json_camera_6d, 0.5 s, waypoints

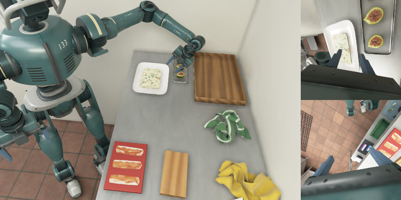R -391 153 747, -3 69 73, 80 -42 42, 110. L 124 -186 1290, -52 45 73, 71 70 8, 54. Base. Camera 902, 3 -69 -73
{"right": {"position": [-0.391, 0.153, 0.747], "rotation": [-0.594, -0.595, 0.541, 0.804, -0.418, 0.424], "gripper": 0.110}, "left": {"position": [0.124, -0.186, 1.290], "rotation": [0.471, -0.559, 0.683, 0.714, 0.696, 0.077], "gripper": 0.054}, "base": [0.000, 0.000, 0.000]}

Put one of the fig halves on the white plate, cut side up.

{"right": {"position": [-0.391, 0.154, 0.747], "rotation": [-0.594, -0.595, 0.541, 0.804, -0.417, 0.424], "gripper": 0.110}, "left": {"position": [0.179, -0.196, 1.305], "rotation": [0.790, -0.251, 0.559, 0.542, 0.711, -0.448], "gripper": 0.054}, "base": [0.000, 0.000, 0.000]}
